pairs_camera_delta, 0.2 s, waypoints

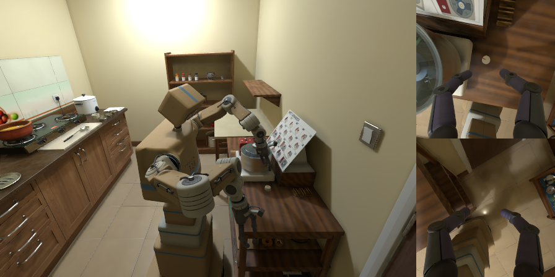R 167 384 760, 32 92 23, -55 38 -74, 57, tips 0 -37 146, 0 37 146. L 339 157 1130, 32 82 47, 20 42 -88, 52, tips 0 35 146, 0 -34 146. Base. Camera 822, -4 -90 -43

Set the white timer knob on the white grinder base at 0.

R: position x=+0 y=+0 z=+0 rotation rx=+0.1 ry=+0.0 rz=+0.1 grip=+1 thumb thumb_x=+0 thumb_y=-1 thumb_z=+0 index index_x=+0 index_y=+0 index_z=+0 | L: position x=+10 y=+47 z=+17 rotation rx=+0.3 ry=+0.5 rz=-2.9 grip=-1 thumb thumb_x=+0 thumb_y=+0 thumb_z=+0 index index_x=+0 index_y=+0 index_z=+0 | base forward=+0 left=+0 turn_left=+0.0
